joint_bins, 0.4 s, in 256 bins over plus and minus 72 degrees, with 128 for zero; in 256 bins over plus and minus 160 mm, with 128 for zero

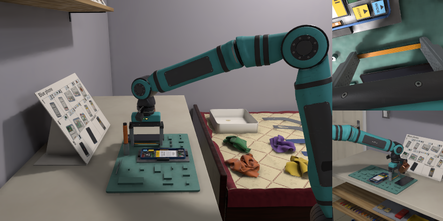R joints 19 11 101 0 68 65, 706 -227 827, 0 0 -100, 100 10 0, 103. Base. Camera 538 821 1274, 8 -95 -29, -100 -8 -1

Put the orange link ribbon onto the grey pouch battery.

128 127 127 128 130 128 236 128 128 128
